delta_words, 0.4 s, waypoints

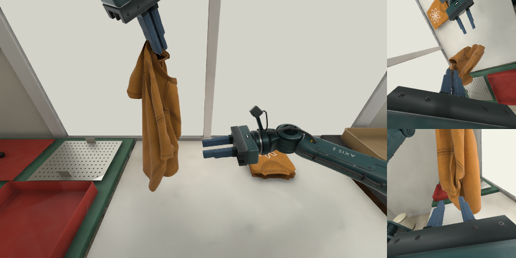R 37 306 346, -99 17 1, 1 3 100, 35. L -70 57 375, 17 90 40, -64 41 -66, 4. Base. Head 0 35. Camera 1357, 0 57 82, 100 0 0

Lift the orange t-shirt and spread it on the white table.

R left 35 down 2 away 2 L right 0 tipaway 0 close 4 B500500500
